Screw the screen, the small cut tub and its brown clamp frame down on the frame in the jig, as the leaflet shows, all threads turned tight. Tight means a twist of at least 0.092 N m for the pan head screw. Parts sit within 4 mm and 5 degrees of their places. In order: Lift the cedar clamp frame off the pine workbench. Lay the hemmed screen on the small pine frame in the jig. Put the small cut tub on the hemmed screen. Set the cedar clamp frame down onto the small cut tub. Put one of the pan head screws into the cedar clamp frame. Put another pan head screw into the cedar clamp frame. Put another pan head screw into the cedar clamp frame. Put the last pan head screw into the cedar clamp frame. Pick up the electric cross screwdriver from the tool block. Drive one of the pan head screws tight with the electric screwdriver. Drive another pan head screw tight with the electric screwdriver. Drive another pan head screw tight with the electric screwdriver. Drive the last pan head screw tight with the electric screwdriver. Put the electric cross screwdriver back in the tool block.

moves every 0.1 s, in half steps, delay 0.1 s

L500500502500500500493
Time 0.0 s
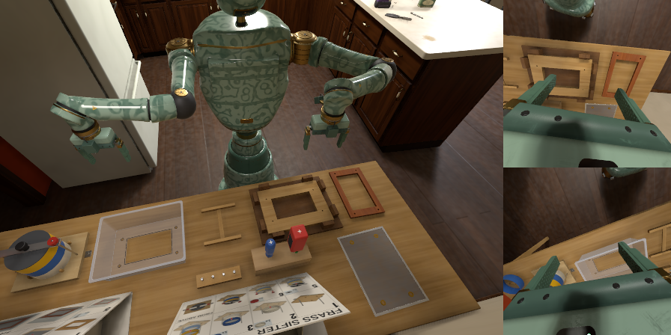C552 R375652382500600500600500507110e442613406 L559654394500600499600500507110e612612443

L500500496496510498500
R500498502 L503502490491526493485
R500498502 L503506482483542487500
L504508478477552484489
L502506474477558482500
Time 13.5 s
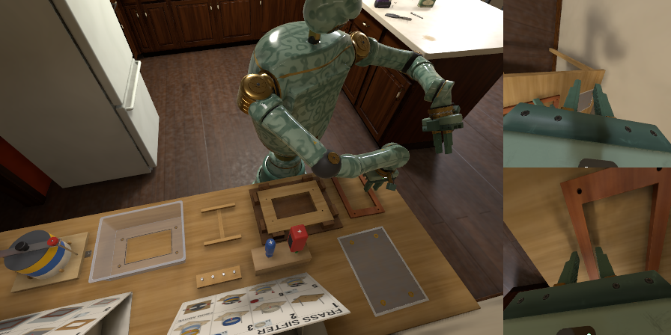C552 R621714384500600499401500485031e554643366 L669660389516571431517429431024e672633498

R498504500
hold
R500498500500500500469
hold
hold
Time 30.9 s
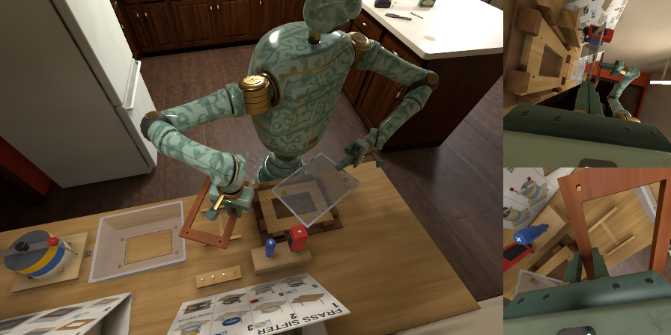C552 R483661333500600499404500527020e429614380 L573672381414513451488401496000e663623443

L460568455506548495500
L474578476504530498500
L489566491502512500500
L498540498
L500514500
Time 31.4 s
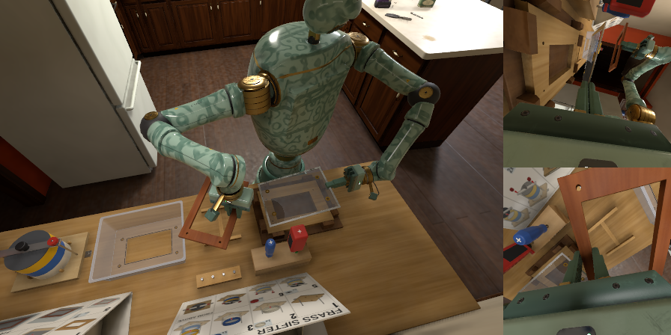C552 R483661333500600499404500527020e429614380 L566688372403517481484401497000e646628425

hold
hold
L500498500500498500500
hold
L500504500
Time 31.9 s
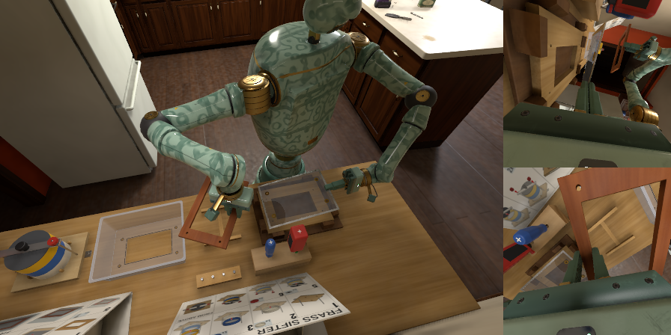C552 R483661333500600499404500527020e429614380 L566689372404517480483401497000e647628425

L498518498502500498500
L496528498
L496528500
L500524500
L500522502
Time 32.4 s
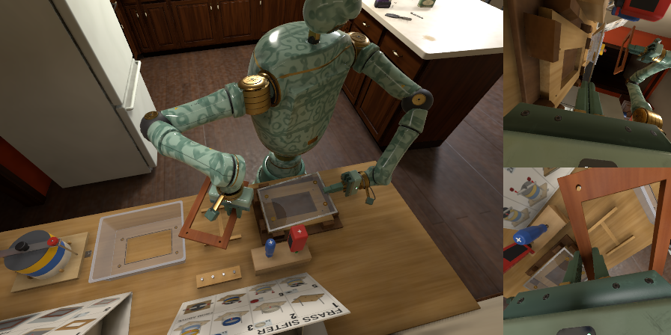C552 R483661333500600499404500527020e429614380 L566694372404518480483402496000e644632424

L498518502
hold
L500502500500500500517
hold
hold
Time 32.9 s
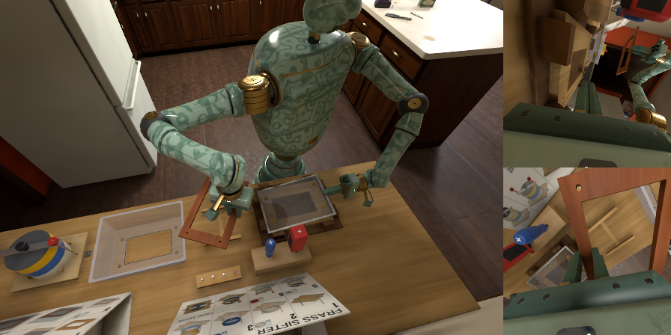C552 R483661333500600499404500527020e429614380 L565698372404518480483402496000e643634424

L500498500
hold
hold
L500498500500500500517
hold
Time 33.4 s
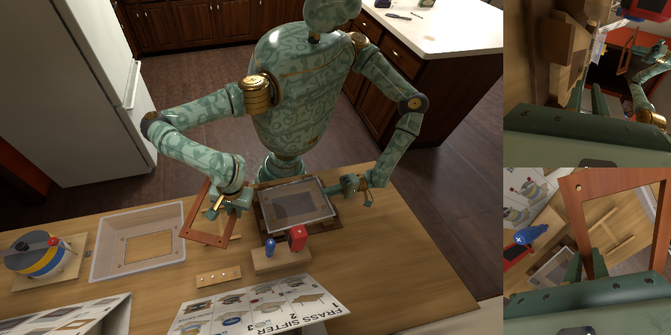C552 R483661333500600499404500527020e429614380 L565697372404518480483402496031e643634424

hold
L500500502
L500500502500500500517
hold
hold
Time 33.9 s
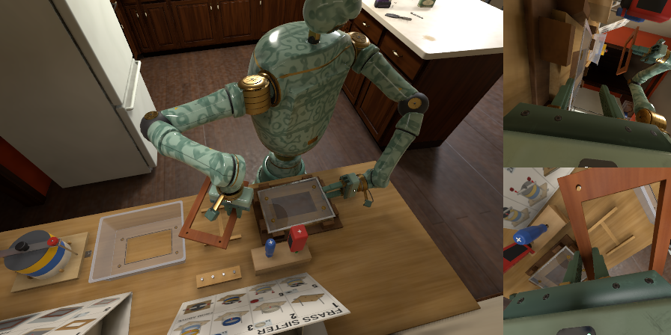C552 R483661333500600499404500527020e429614380 L565698372404518480483402496051e643634424

hold
L498500500500500500517
hold
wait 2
L504498502
L512498503
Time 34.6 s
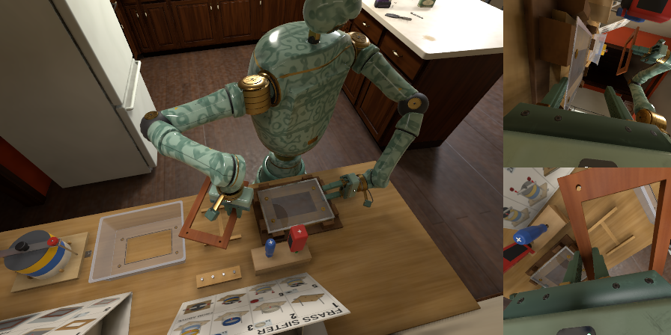C552 R483661333500600499404500527020e429614380 L565698372404518480483402496068e643634424

L518500503
L522500506
L522498506
L522494506
L522480506
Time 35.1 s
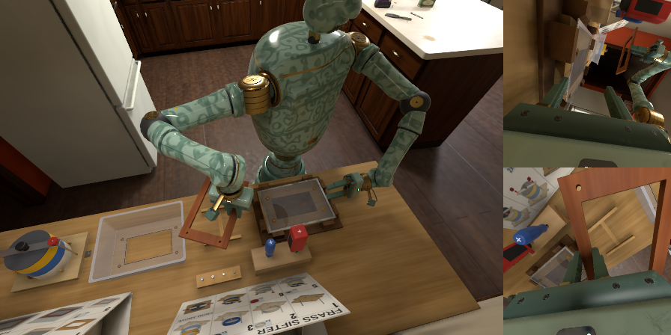C552 R483661333500600499404500527020e429614380 L570697373404518480483402496068e645633426

L524456506
L524442504
L520442504
L514454503
L506478502
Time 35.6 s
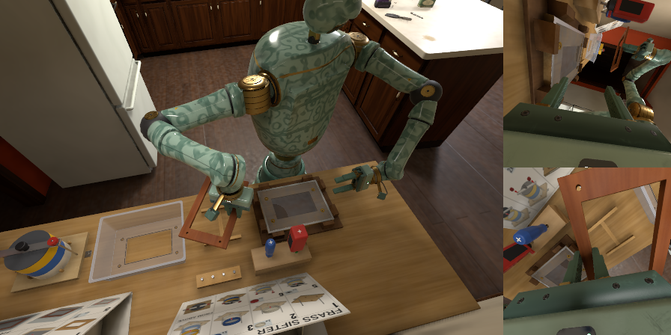C552 R483661333500600499404500527020e429614380 L576685374404518480482402495068e652622428

L502494502
hold
hold
R494496500500478500500 L495478490499492512500
R490492499500456500500 L490450475500484526500
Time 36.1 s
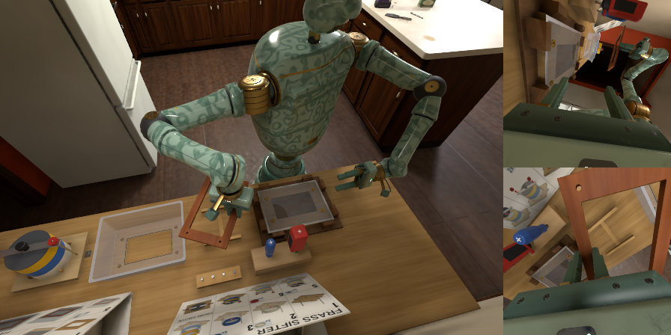C552 R482661333500600499402500521020e428614381 L576682373404515478486401495068e653622429

R486490501500440500500 L485420461501474540500
R484488501500432500500e493496513 L486398449500464552500
R482488499500428500500e495496512 L493392443501460558500
R482488499500426500500e495492512 L505396440505456559492
R484488499500426500500e495488512 L521410440507452557500
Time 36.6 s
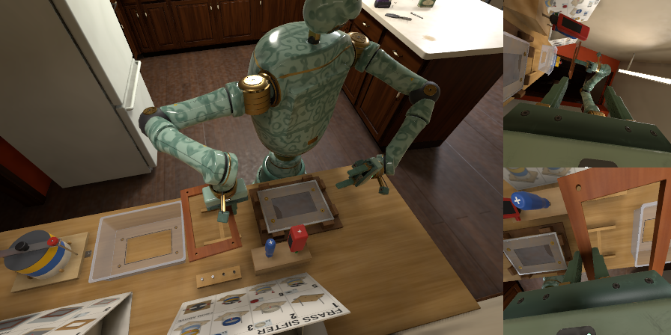C552 R478658332501600499409500460020e427612383 L574657360418474449532405497061e656634436

R484488501500426502500e497490508 L537424441512448555491
R484488501500426502500e497492508 L551442442516446551500
R482488499500426500500 L559458447522446546500
R482488499500426500500 L562482457529448542500
R482488499500426500500 L561502467533450537500
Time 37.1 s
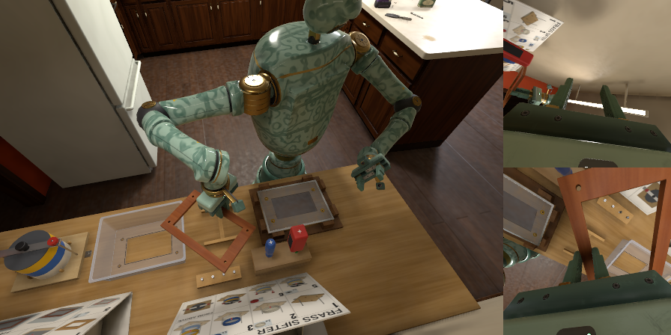C552 R473655332500600499456499410020e426609386 L586643345468459415570429508052e651653445

R484488499500426500500e497488510 L546514480528462526500
R484490499500428500500e497492510 L529516488523476516500
R484490499500434500500e497492510 L527522492527476516500
R488490501500446500500 L533532495535472519500
R494494502500470500500 L532550505546468522500
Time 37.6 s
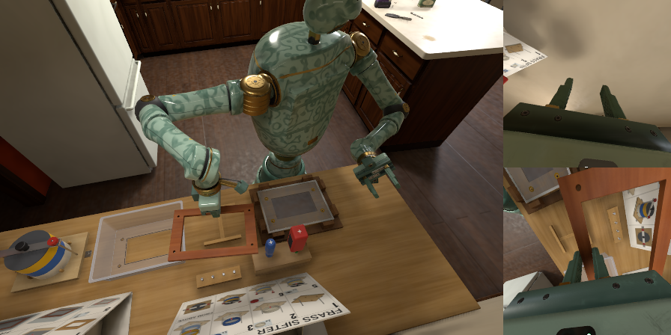C552 R469653332500600499517499401020e425606389 L596648341500480402579440512052e647661447

R498498500500490500500 L527566516559470521500e476522500
L511580533567476519500e476518500
L496584548571484518500e472520500
L481582565571492516500e470524502
L467576580573502514500e468526501
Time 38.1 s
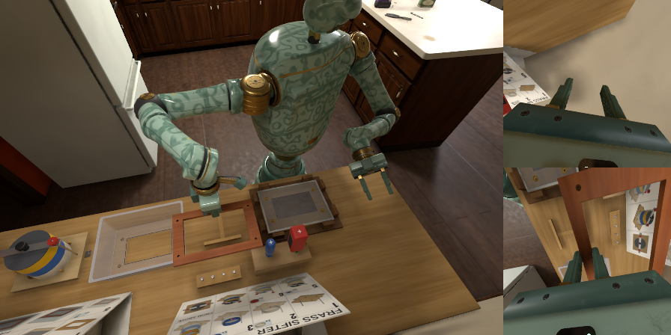C552 R469652331500600499521499402020e425605389 L598668351517540410587452495052e640666448

L456566591571510512500e466526501
L450556594567516511500e464524497
L457542579555514511500e470518496
L471530558540510507500
L483516531522504504500
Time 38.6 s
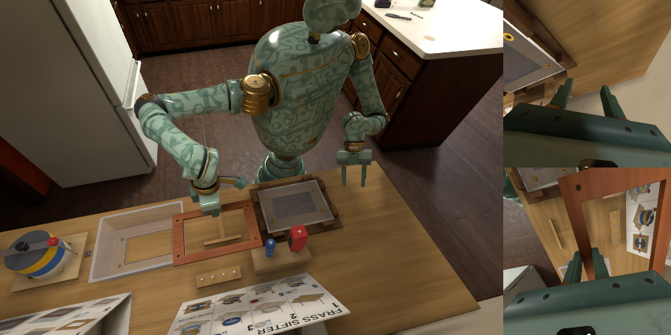C552 R469652331500600499521499402020e425605389 L588682372503581442588471464052e632672448

hold
hold
L502498500500500500500
hold
hold
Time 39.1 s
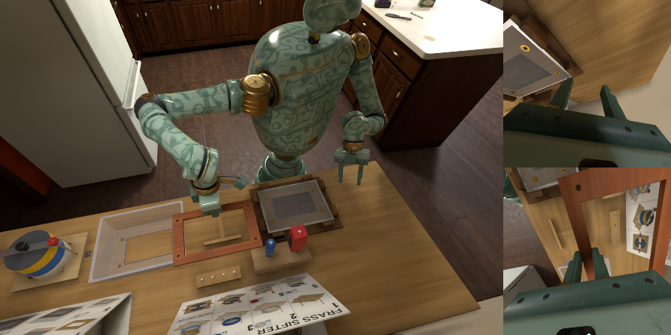C552 R469652331500600499521499402020e425605389 L587683373502583445588473462052e632672448

B500498496
B499493490
L498500500 B498488482
B497483475
B496479468
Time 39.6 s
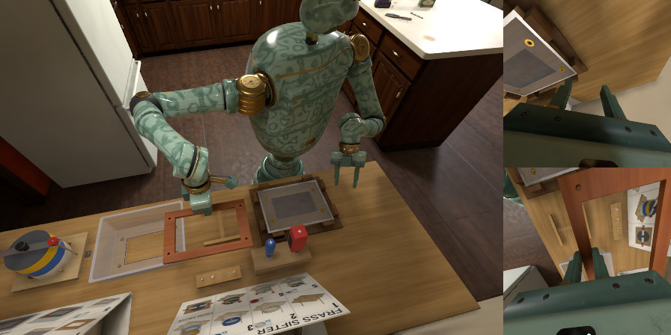C552 R459652333500600499516499401020e418605392 L578683369500583445587473458052e627672441

B495475461
B494471455
B494467450
B493463445
B492461440
